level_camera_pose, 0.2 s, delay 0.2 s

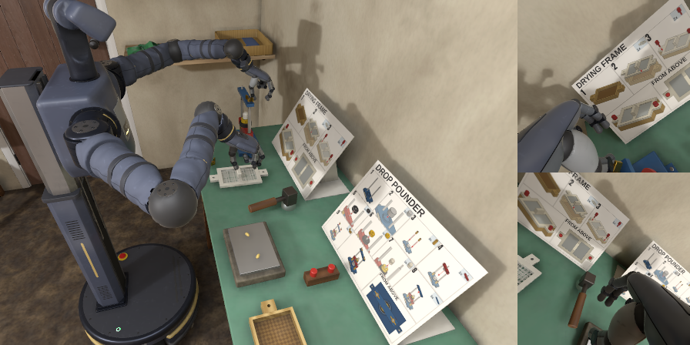R -29 605 819, 0 100 0, 96 0 27, 41, tips 15 19 125, 24 74 125, 6 75 126, -10 41 66, -21 39 59. L 21 570 1239, 0 100 1, -97 0 -24, 38, tips 11 -23 124, 24 -76 125, 6 -75 125, -10 -40 66, -21 -39 60. Base. Camera 837, 1 61 79, 100 -2 0
R493651455500600500596500527041t500500500i500500500m500500500r500500500l500500500 L505642560500600501403500476038t500500500i500500500m500500500r500500500l500500500 B500500500

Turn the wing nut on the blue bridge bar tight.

R493651455500600500596500527040m500501500 L500643556500600501402500482041t508503501
